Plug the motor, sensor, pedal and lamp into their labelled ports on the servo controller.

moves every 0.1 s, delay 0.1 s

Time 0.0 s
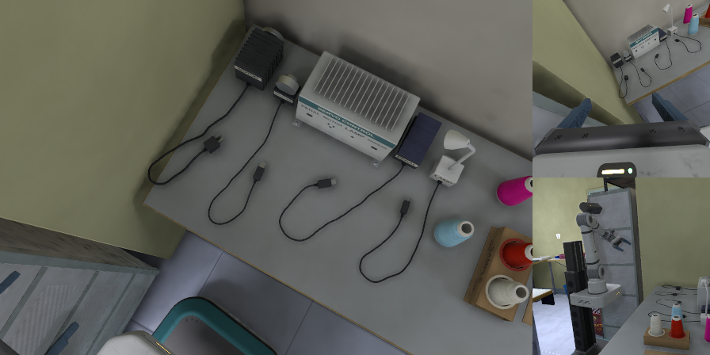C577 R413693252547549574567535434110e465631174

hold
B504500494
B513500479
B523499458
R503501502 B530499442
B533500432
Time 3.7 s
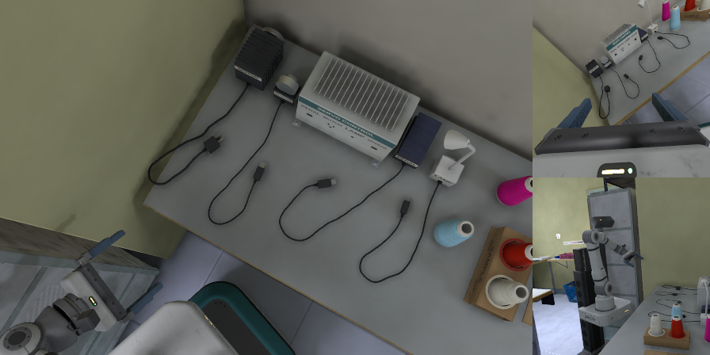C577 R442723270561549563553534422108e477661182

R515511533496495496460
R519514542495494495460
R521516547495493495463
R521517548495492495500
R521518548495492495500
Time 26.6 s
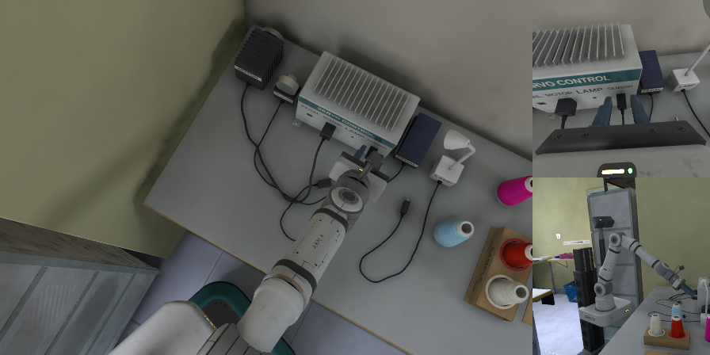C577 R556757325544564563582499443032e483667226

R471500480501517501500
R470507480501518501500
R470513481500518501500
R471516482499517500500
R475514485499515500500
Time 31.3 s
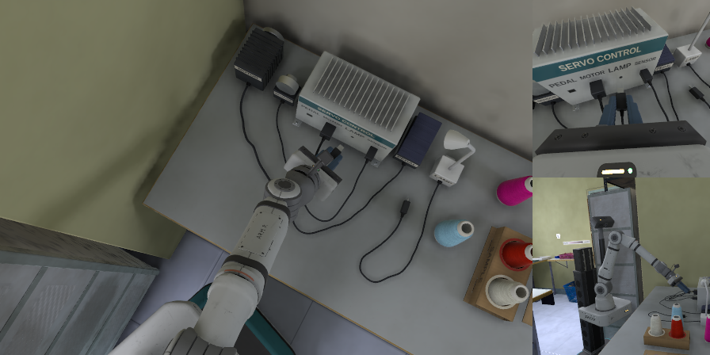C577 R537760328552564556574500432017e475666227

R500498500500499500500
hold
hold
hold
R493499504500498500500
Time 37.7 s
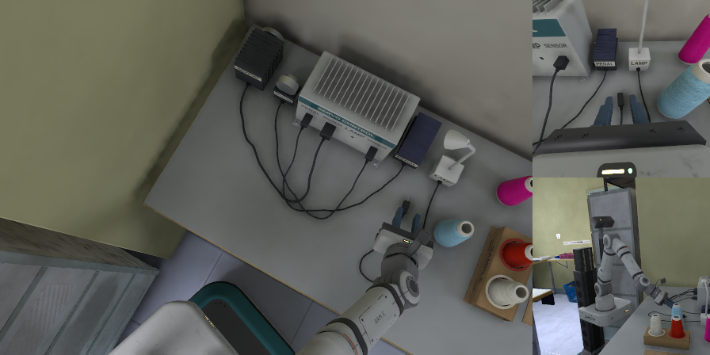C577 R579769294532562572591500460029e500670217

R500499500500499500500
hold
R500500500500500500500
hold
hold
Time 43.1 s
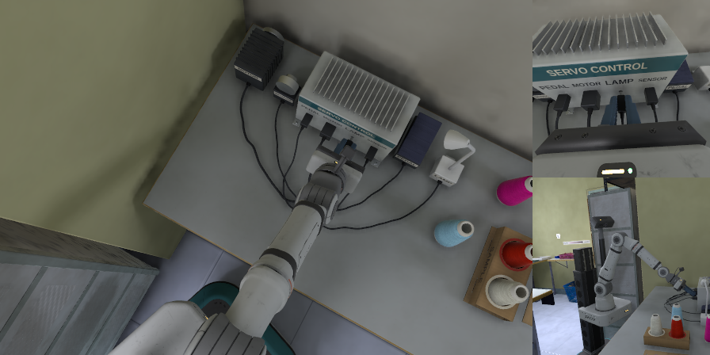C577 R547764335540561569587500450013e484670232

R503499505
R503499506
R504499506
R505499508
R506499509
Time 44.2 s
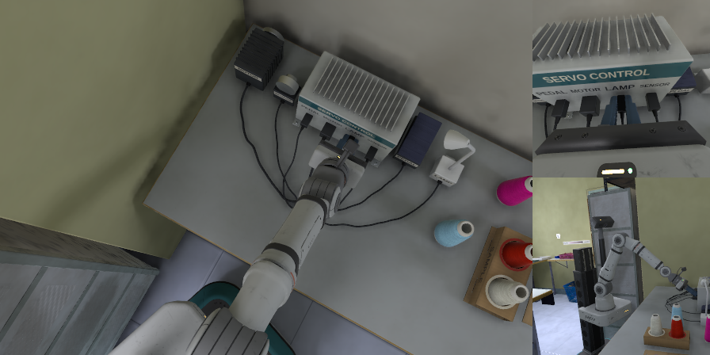C577 R548764337539562568587500450013e485671234

R501499501
R501498500
R499494496
R496487492501500500540
R491478485501500500540
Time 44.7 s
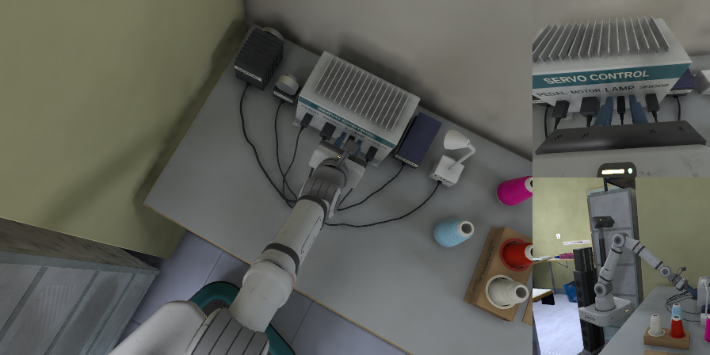C577 R548763336540561568587499450028e485670233

R488473479501500500533
R486474476501500499500
R486480477501500499500
R488485480502500499500
R491489484
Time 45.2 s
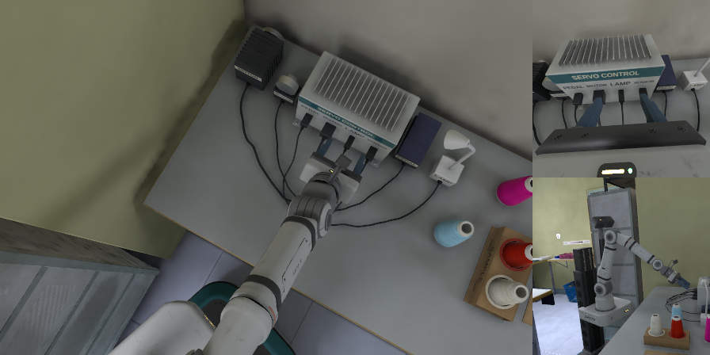C577 R541750325541559570587500450070e475663217

R494493489
R496495494500500500500
R498498497
R499500499
hold
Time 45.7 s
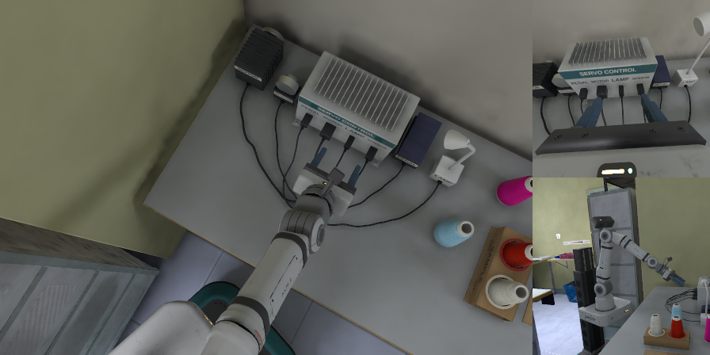C577 R539747320541558571586500450070e472662213

hold
hold
hold
hold
hold
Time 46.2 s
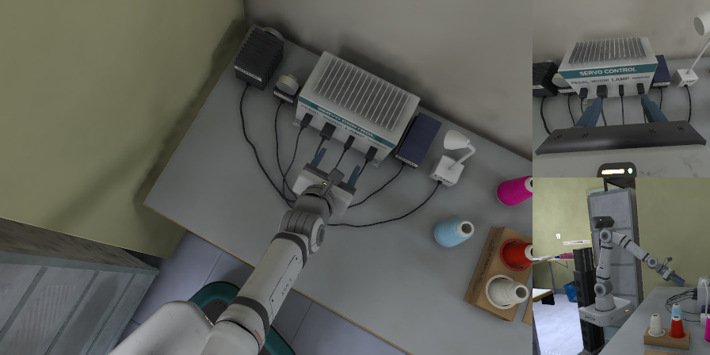C577 R539747320541558571587500450070e472662213

hold
hold
hold
hold
hold
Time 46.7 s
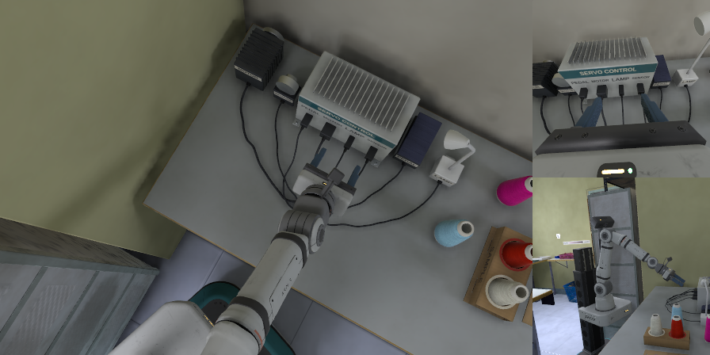C577 R539747320541558571587500450070e472662213

done
